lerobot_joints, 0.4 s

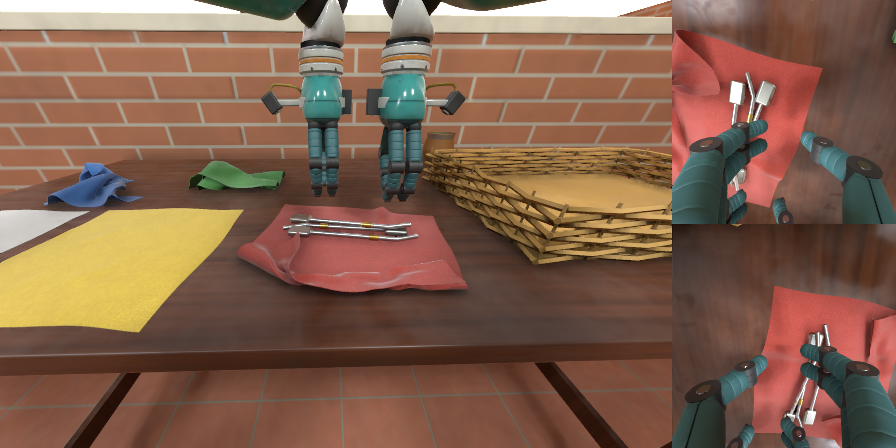R joints 101 46 -72 87 89 -89 -120, 533 -87 60, -3 0 -100, -100 -6 3, 35, tips 0 -27 146, 12 26 147, -12 26 147. L joints 106 34 -76 73 -89 87 65, 554 20 60, -3 0 -100, 100 6 -3, 36, tips 0 27 146, 12 -26 147, -12 -26 147. Torso joints 419. Base. Head 0 29. Camera 192 0 178, 88 0 -48, 0 -100 0
{"right_j1.pos": 100.5, "right_j2.pos": 45.5, "right_j3.pos": -72.2, "right_j4.pos": 87.2, "right_j5.pos": 88.9, "right_j6.pos": -88.6, "right_j7.pos": -120.1, "right_grip.pos": 28, "right_thumb_x.pos": 0.0, "right_thumb_y.pos": -26.8, "right_thumb_z.pos": 145.5, "right_index_x.pos": 11.5, "right_index_y.pos": 25.7, "right_index_z.pos": 146.7, "right_middle_x.pos": -11.5, "right_middle_y.pos": 25.5, "right_middle_z.pos": 146.7, "left_j1.pos": 106.1, "left_j2.pos": 33.7, "left_j3.pos": -76.4, "left_j4.pos": 73.0, "left_j5.pos": -88.8, "left_j6.pos": 86.8, "left_j7.pos": 65.2, "left_grip.pos": 28, "left_thumb_x.pos": 0.0, "left_thumb_y.pos": 27.1, "left_thumb_z.pos": 145.9, "left_index_x.pos": 11.5, "left_index_y.pos": -25.5, "left_index_z.pos": 147.0, "left_middle_x.pos": -11.5, "left_middle_y.pos": -25.9, "left_middle_z.pos": 147.0, "t1.pos": 419.3, "forward.pos": 0.0, "left.pos": 0.0, "turn_left.pos": 0.0, "pan.pos": 0.0, "tilt.pos": 28.7}

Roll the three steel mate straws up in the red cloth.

{"right_j1.pos": 98.4, "right_j2.pos": 45.0, "right_j3.pos": -72.7, "right_j4.pos": 87.5, "right_j5.pos": 86.7, "right_j6.pos": -86.7, "right_j7.pos": -109.4, "right_grip.pos": 28, "right_thumb_x.pos": 0.0, "right_thumb_y.pos": -26.9, "right_thumb_z.pos": 145.5, "right_index_x.pos": 11.5, "right_index_y.pos": 25.9, "right_index_z.pos": 146.6, "right_middle_x.pos": -11.5, "right_middle_y.pos": 25.8, "right_middle_z.pos": 146.6, "left_j1.pos": 104.8, "left_j2.pos": 32.4, "left_j3.pos": -77.5, "left_j4.pos": 73.3, "left_j5.pos": -90.8, "left_j6.pos": 84.8, "left_j7.pos": 56.2, "left_grip.pos": 28, "left_thumb_x.pos": 0.0, "left_thumb_y.pos": 26.5, "left_thumb_z.pos": 145.8, "left_index_x.pos": 11.5, "left_index_y.pos": -25.7, "left_index_z.pos": 147.0, "left_middle_x.pos": -11.5, "left_middle_y.pos": -25.1, "left_middle_z.pos": 146.9, "t1.pos": 419.3, "forward.pos": 0.0, "left.pos": 0.0, "turn_left.pos": 0.0, "pan.pos": 0.1, "tilt.pos": 28.7}
